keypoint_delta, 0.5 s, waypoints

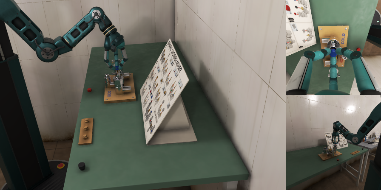R -146 535 1200, 1 100 0, -90 1 44, 15, tips 0 -17 152, 14 8 152, -13 7 152. Base. Camera 1544, -2 50 87, 100 5 0

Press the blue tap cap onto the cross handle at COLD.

R500510500487500507513499494t500513493i484489490m516491491 B500500500
